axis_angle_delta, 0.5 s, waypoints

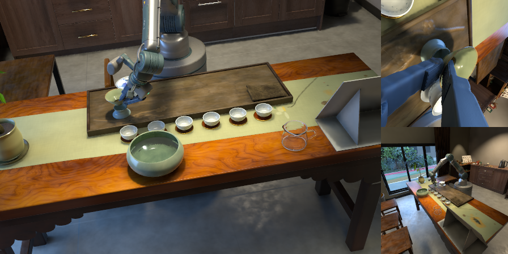R 362 -396 83, -54 -31 -78, -67 -40 62, 5. Base. Camera 1690 -800 977, -70 36 -61, 50 86 -6

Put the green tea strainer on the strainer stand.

position: 0.0 0.4 -1.2; rotation: 0.84 -0.54 -0.06 0.7; gripper: 0.0
base: 0.0 0.0 0.0
